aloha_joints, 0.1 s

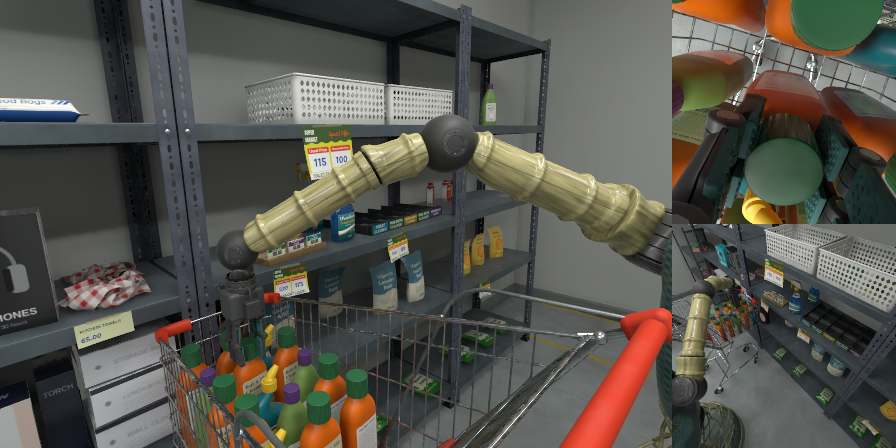R joints 120 2 0 59 -1 -61 51, 978 -248 270, 0 0 -100, -79 -62 0, 38. Torso joints 520. Base. Camera 809 528 709, -5 -98 -21, -100 6 -4
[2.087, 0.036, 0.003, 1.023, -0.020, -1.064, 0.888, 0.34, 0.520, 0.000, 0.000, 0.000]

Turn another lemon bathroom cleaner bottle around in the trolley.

[2.080, 0.028, -0.010, 1.025, -0.002, -1.055, 0.949, 0.00, 0.520, 0.000, 0.000, 0.000]
